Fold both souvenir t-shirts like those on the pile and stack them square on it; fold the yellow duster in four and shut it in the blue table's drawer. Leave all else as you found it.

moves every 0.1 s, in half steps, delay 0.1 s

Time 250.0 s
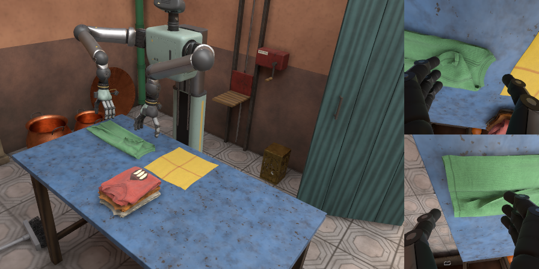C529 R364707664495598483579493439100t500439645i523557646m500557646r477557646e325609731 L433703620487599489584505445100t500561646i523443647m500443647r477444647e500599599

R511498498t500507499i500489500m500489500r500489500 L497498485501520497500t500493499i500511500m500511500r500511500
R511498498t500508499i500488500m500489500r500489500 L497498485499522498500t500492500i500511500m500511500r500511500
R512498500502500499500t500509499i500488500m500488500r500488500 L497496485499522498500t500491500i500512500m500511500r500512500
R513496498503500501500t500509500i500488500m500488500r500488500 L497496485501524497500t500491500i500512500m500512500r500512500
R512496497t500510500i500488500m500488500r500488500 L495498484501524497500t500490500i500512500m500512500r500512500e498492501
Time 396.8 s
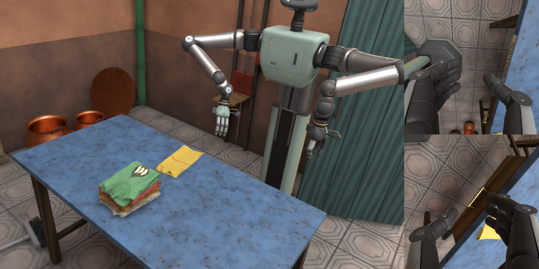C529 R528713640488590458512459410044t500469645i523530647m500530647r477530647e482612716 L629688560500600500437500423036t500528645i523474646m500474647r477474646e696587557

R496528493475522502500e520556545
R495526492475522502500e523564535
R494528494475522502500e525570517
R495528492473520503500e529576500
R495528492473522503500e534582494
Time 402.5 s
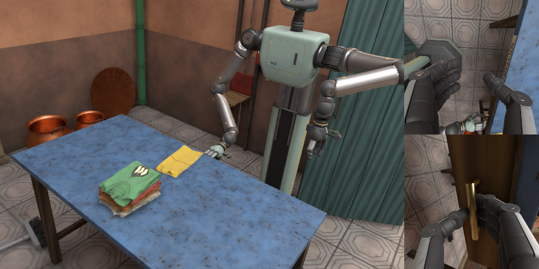C529 R513754617442537427477407471006t500487645i523509647m500511646r477511646e526675715 L629688560500600500437500423036t500528645i523474646m500474647r477474646e695587557

Rt500504500m500499500r500500501
Rt500504500m500501500r500501500
Rt500504498i500498499m500497498r500497498
Rt500512493i500492497m500490496r500491496
R503498505t500520488i500487495m500485494r500487495
R505498508t500521487i500487495m500485494r500487495
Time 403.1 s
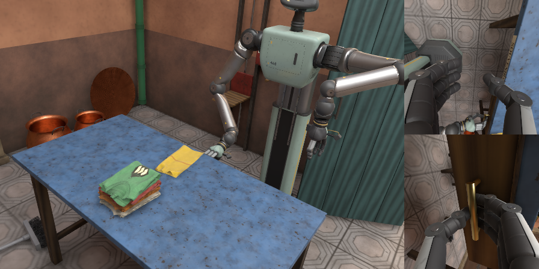C529 R513754617443537427477407471000t500493644i523509646m500509646r477509646e526675715 L629688560500600500437500423036t500528645i523474646m500474647r477474646e696587557

R510498512t500521487r500488495
R514496517502500499500
R517496522t500520488e496498505
R518496524
R522496526500500500500
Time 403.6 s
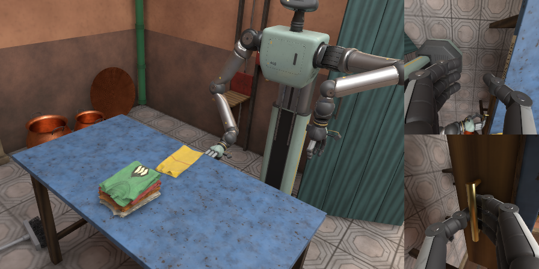C529 R514754619443538428476408470000t500495643i523506645m500506646r477506646e525674716 L629688560500600500437500423036t500528645i523474646m500474647r477474646e696587557

R524496530502500499500
R526496533
R529496536501500497500
R532496541
R533496543503500498500
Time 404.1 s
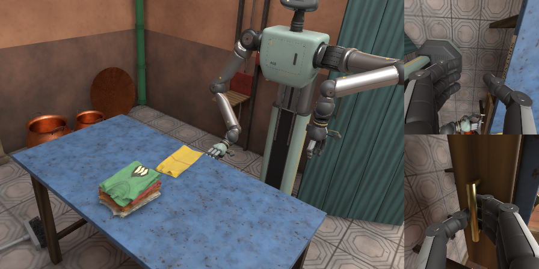C529 R519754624443540428475408469000t500495643i523506645m500506646r477506645e526674719 L629688560500600500437500423036t500528645i523474646m500474647r477474646e696587557

R534496545
R536496544502500499500
R537496545503500498500t500519489i500490495
R537496545e515500533
R536496544501500497500e524500540
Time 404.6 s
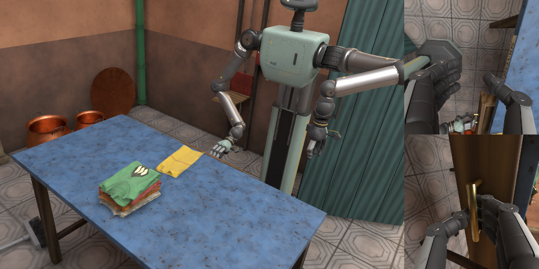C529 R526754634444543429473410466000t500495643i523506645m500506646r477506645e528674725 L629688560501600500437500423036t500528645i523474646m500474647r477474646e696587557

R535494542502500499500e525500541
R531494540502500499500e524500540
R527496535502500499500e523500535
R525496531502500499500e518498527
R524496530
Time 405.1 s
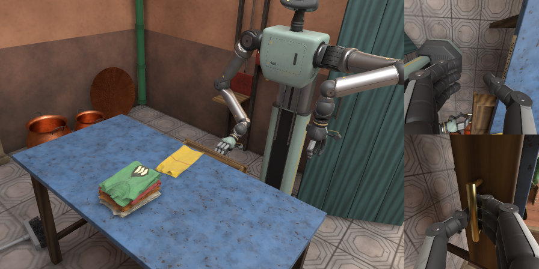C529 R533754642445546430472411464000t500495643i523506645m500506646r477506645e534675735 L629688560501600500437500423036t500528645i523474646m500474647r477474646e696587557

R521496525
R517496518e509498518
R512496514
hold
hold
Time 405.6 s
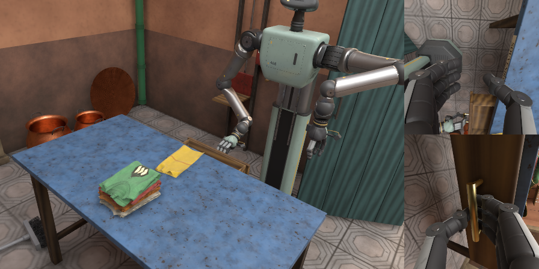C529 R536754646445546431471411464000t500495643i523506645m500506646r477506645e536675738 L629688560501600500437500423036t500528645i523474646m500474647r477474646e696587557

hold
R512496514501500497500
R517498518i500489495m500487494
R521498525502500499500
R523498528e516498521
R524498530e519496526
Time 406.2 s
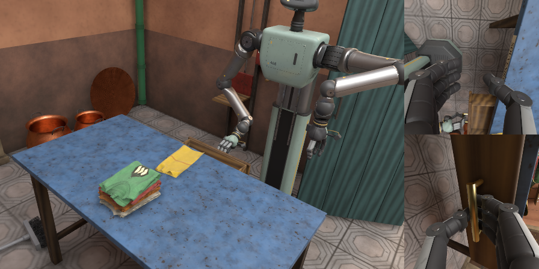C529 R537754648445548431470412463000t500496643i523505645m500506646r477506645e537674739 L629688560501600500437500423036t500528645i523474646m500474647r477474646e696587557

R524498530502500499500e518496524
R523498528e517496522
R522498526e517496522
R521498525502498499500e516496521
R520498523e513496520
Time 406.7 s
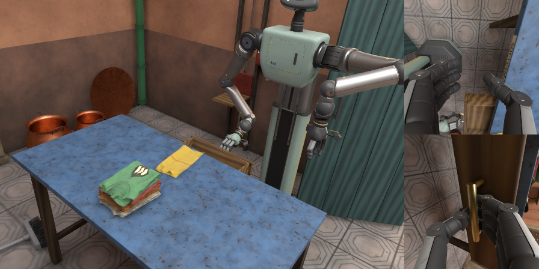C529 R541754653445549432470413462000t500496643i523505645m500507646r477506645e541674745 L629688560500600500437500423036t500528645i523474646m500474647r477474646e696587557

hold
R510498512
hold
Rt500518490i500488494r500489495
R509498511
R512498514500500500500
R517498518
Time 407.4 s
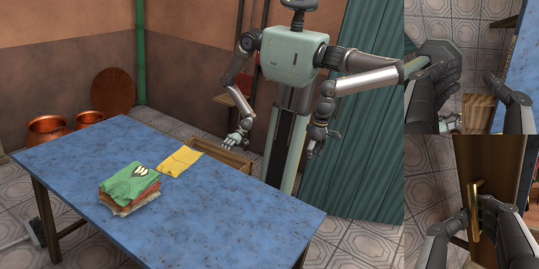C529 R543754655446550432469413461000t500496643i523505645m500507646r477506645e543673747 L629688560500600500437500423036t500528645i523474646m500474647r477474646e696587557

R520498523502500499500
R521498525
R523498528
R523498528502500499500e516494521
R523498528e520492523
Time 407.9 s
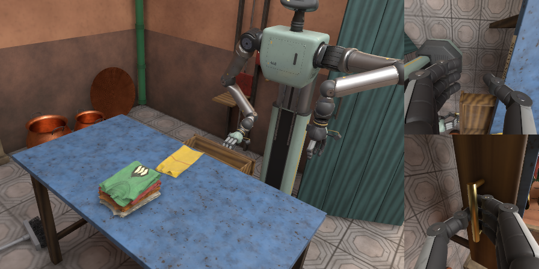C529 R545754658446550433469414460000t500496643i523505645m500507647r477506645e544673749 L629688560501600500437500423036t500528645i523474646m500474647r477474646e696587557

R523498528e519492521
R523498528502500499500
R522498526
R520498523t500519488i500488494m500485493r500488495
R518498520
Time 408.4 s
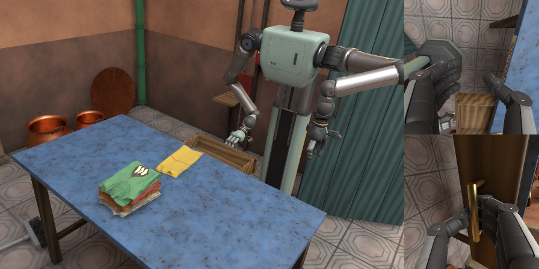C529 R549754663446552434467415459000t500497643i523505645m500507647r477506645e548671753 L629688560500600500437500423036t500528645i523474646m500474647r477474646e695587557

R515498516501498497500
hold
R509498511500500500500r500489495
R508498509
hold
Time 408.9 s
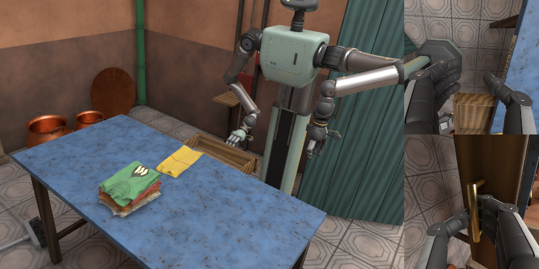C529 R551754665447553434467415459000t500497643i523505645m500507647r477505646e548671754 L629688560501600500437500423036t500528645i523474646m500474647r477474646e695587557

Rt500519488
Re518494517
R509496506e537490531
Re547486536
Re551486534
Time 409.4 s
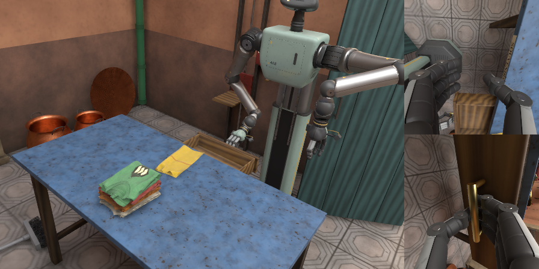C529 R551754665447553434467415459000t500497643i523505645m500507647r477505646e552670756 L629688560501600500437500423036t500528645i523474646m500474647r477474646e695587557

R509496506498498501500e553486530
Re556484528
Re557484525
Re560484523
Re563484519
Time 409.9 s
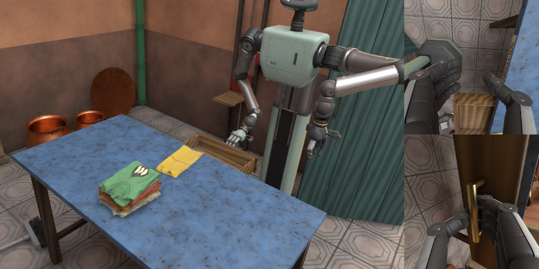C529 R551754665447553434467415459000t500497643i523504645m500508647r477504645e566667763 L629688560501600500437500423036t500528645i523474646m500474647r477474646e695587557

R509494506e564482513
Re564482510
Rt500517490i500491496m500486494r500492497e564484506
R506494506t500507497i500496499m500494498r500497499
R504494502t500499500i500501500m500500499r500501500
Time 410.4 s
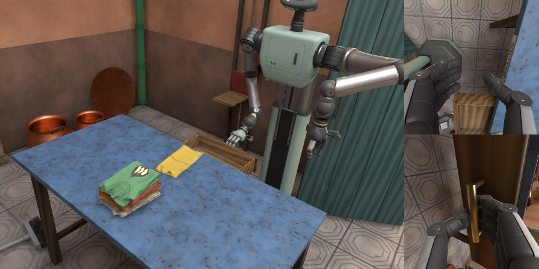C529 R551754665447553434467415459000t500497643i523504645m500508647r477504645e582663766 L629688560501600500437500423036t500528645i523474646m500474647r477474646e695587557

R503496501m500501500
R502496499t500500499
Rt500500499i500501499m500501499r500501499
Rt500499499i500502499m500502499r500502499
Rt500494499i500507500m500505499r500508500
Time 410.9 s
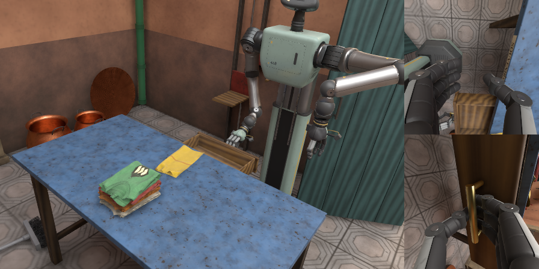C529 R551754664447553433467415459000t500493643i523506645m500510647r477506645e583663766 L629688560500600500437500423036t500528645i523474646m500474647r477474646e695587557

Rt500488501i500512502m500508500r500511501
Rt500482501i500514502m500510500r500513501
Rt500484501i500514501m500510500r500513501
Rt500488501i500512501m500510500r500511501
Ri500507501
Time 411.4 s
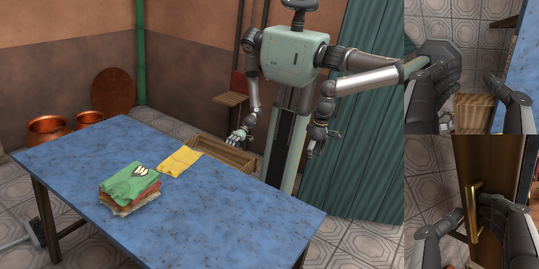C529 R551754664447553433467415459028t500476644i523522646m500522647r477521646e583663766 L629688560500600500437500423036t500528645i523474646m500474647r477474646e695587557

R503498508i500503500r500504500
R508498512
R512496514
R513494516
R512492518
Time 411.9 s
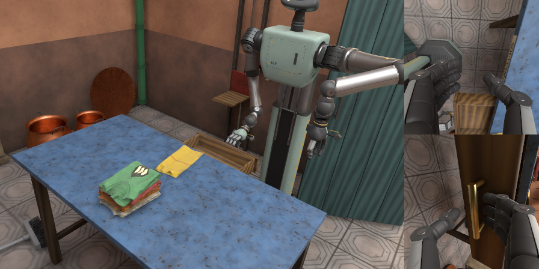C529 R553753667447553433467415459038t500472645i523527646m500527647r477527647e584662767 L629688560500600500437500423036t500528645i523474646m500474647r477474646e695587557

R511490517
R510488515
R508484512
R504480509502500499500
R501474504503500498500
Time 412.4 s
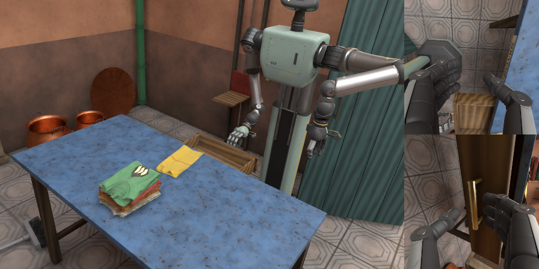C529 R555750670447553434467415459038t500472645i523527646m500527647r477527647e585659770 L629688560500600500437500423036t500528645i523474646m500474647r477474646e695587557

R498464501507500496500
R497452502508498495500
R492442503510498493500
R491438501509500492500
R490440499509498492500e479476523
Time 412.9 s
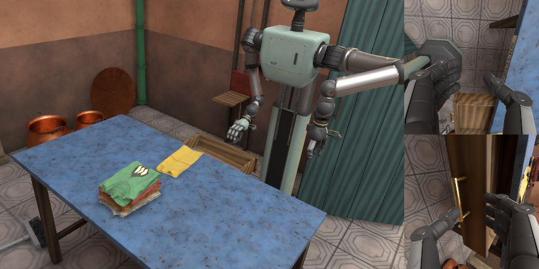C529 R554738670451561437463421452038t500472645i523527646m500527647r477527647e583652776 L629688560500600500437500423036t500528645i523474646m500474647r477474646e695587557

R489448498511498491500e478482517
R480454487513498491500
R470456476513498491500
R460460464515496490500
R453462454515496490500
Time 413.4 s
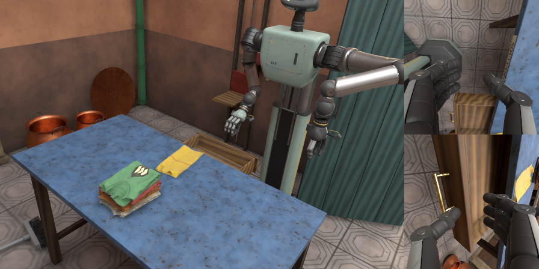C529 R549725666458572444457430442038t500472645i523527646m500527647r477527647e578649779 L629688560500600500437500423036t500528645i523474646m500474647r477474646e695587557

R447464449514498488500
R445466445516498487500
R445472442517496489500e463566433
R448476443515496490500e468562430
R449480447513496491500e517560417
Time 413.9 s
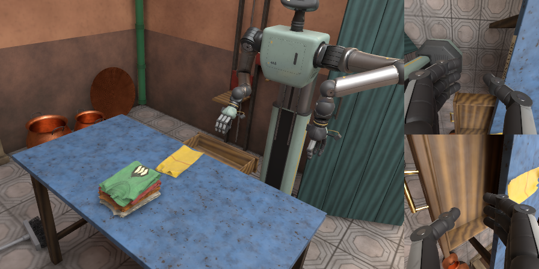C529 R534717651468583454453444432038t500472645i523527646m500527647r477527647e569664766 L629688560500600500437500423036t500528645i523474646m500474647r477474646e695587557

R452482455513496491500e579564391
R453486457514498493500e596564355
R448486450514496493500e563558334
R445484438513496491500e507546340
R442486437515496490500
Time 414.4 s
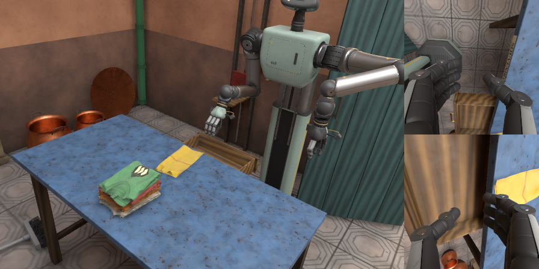C529 R520712637477590464451457424038t500472645i523527646m500527647r477527647e583681733 L629688560500600500437500423036t500528645i523474646m500474647r477474646e695587557

R439488440516496492500
R440488441513496491500
R445490445513496491500
R449492445513498491500
R453494447513498494500
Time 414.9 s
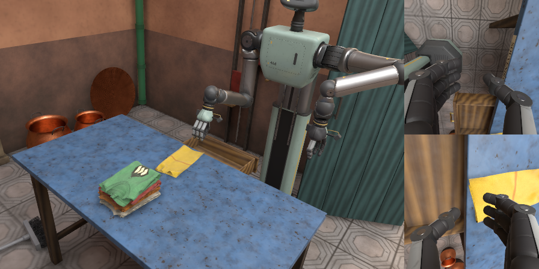C529 R505710620487596476451473417038t500472645i523527646m500527647r477527647e568685701 L629688560500600500437500423036t500528645i523474646m500474647r477474646e695587557

R457498452511498495500
R457500456508498495500
R459504460507500496500
R465506461507500496500
R466508463508498497500
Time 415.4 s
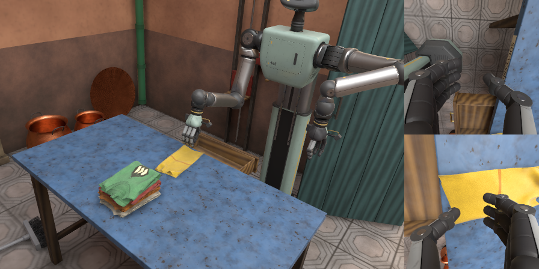C529 R494711607492599486452484414038t500472645i523527646m500527647r477527647e552680684 L629688560500600500437500423036t500528645i523474646m500474647r477474646e696587557

R467510464506498498500
R471512467505500497500
R473514470505500497500
R474514472505500497500
R476512475505500497500
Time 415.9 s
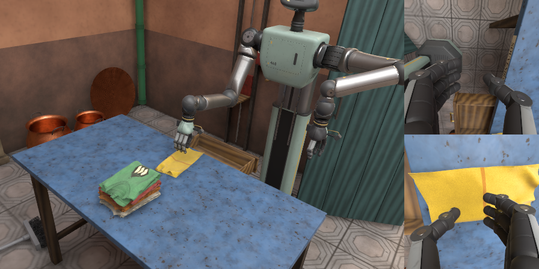C529 R486715596496600493452492412038t500472645i523527646m500527647r477527647e541673673 L629688560500600500437500423036t500528645i523474646m500474647r477474646e696587557

R479512478505500497500
R480512480503498498500
R483512482503498498500
R487508487
R494502494
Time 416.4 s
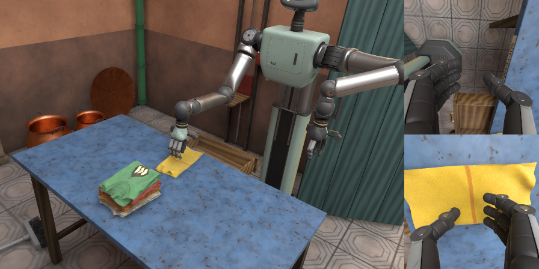C529 R480719590499600497453497412038t500472645i523527646m500527647r477527647e534666665 L629688560500600500437500423036t500528645i523474646m500474647r477474646e696587557

hold
R501498502500500500500
hold
hold
R503502505
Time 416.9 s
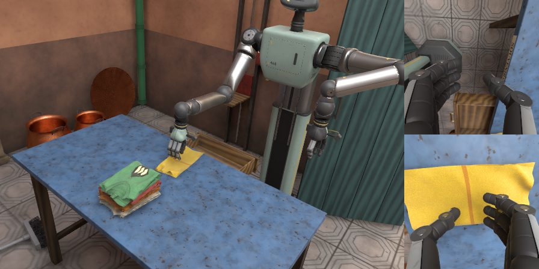C529 R480719589499600498453497412038t500472645i523527646m500527647r477527647e533664664 L629688560500600500437500423036t500528645i523474646m500474647r477474646e696587557

R507506507
R509508506
R509510506
R507514507498498501500
R506516506
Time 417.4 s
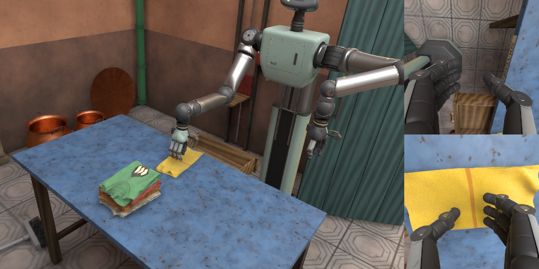C529 R482721590499600498453497412038t500472645i523527646m500527647r477527647e534666665 L629688560500600500437500423036t500528645i523474646m500474647r477474646e696587557

R503514505500498500500
R501514504
R499512503
R499510503
hold
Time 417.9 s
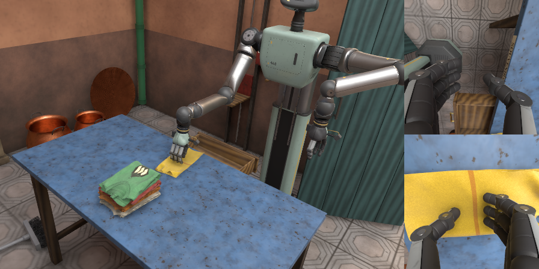C529 R483726591499600497454497411038t500472645i523527646m500527647r477527647e535667666 L629688560500600500437500423036t500528645i523474646m500474647r477474646e696587557

hold
hold
R501502502
R501504502
R499504503
hold
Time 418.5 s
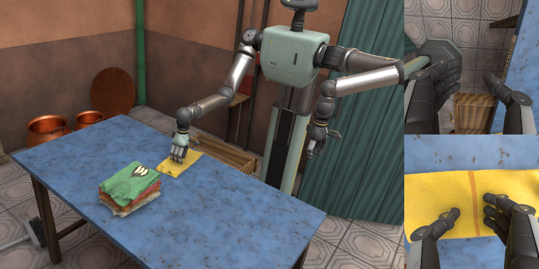C529 R483726591499600497454497411038t500472645i523527646m500527647r477527647e535667666 L629688560500600500437500423036t500528645i523474646m500474647r477474646e696587557

hold
R499504503498500501500t500501500i500499500m500498500r500498500
Rt500504500i500496500m500495500r500495500
Rm500495500
R499504503497500499500t500504500i500496500m500495500r500495500
Rt500504500i500496500m500495500r500495500
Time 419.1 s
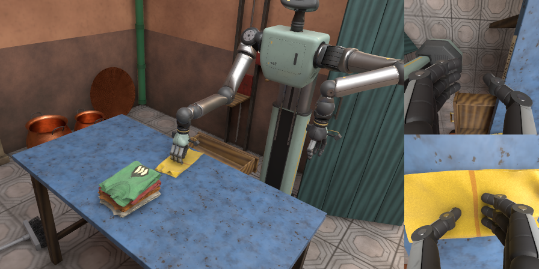C529 R483726591498600497454497411031t500474644i523524646m500523647r477523647e535667666 L629688560500600500437500423036t500528645i523474646m500474647r477474646e696587557

Rt500504500i500496500m500495500r500495500
R501502502i500496500m500495500r500495500
Rt500504501i500496500m500495500r500495500
Ri500496500m500495500r500495500
Rt500504500i500496500m500495500r500495500
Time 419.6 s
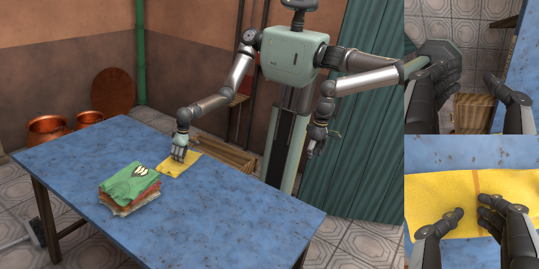C529 R483726591499600497454496411020t500479645i523518646m500516647r477515647e535667666 L629688560500600500437500423036t500528645i523474646m500474647r477474646e696587557

Rt500505500i500496500m500495500r500495500
Rt500505500i500496500
Rt500504500i500496500
Rt500504500i500496500
Rt500504500
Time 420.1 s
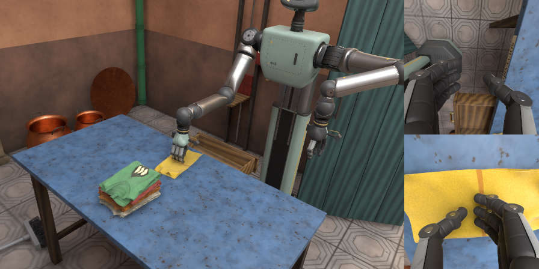C529 R483726591499600496454496411009t500484645i523512646m500510647r477510647e535667666 L629688560500600500437500423036t500528645i523474646m500474647r477474646e696587557

Rt500503499m500497499r500497499
Rt500508497i500497498m500494498r500494498
Rt500511495i500495497m500492497r500492497
Rt500509496i500495498
Rt500505498m500496499
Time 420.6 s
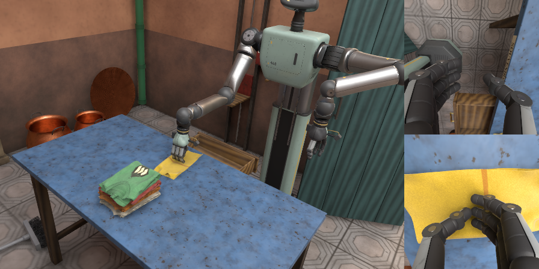C529 R483727591499600496454496411000t500492642i523507644m500506645r477504644e535667666 L629688560500600500437500423036t500528645i523474646m500474647r477474646e696587557

Rt500496503i500504502m500504501r500507502
R501496504r500508503
R499490503i500504502
R499486503502500499500t500498501
R500484500
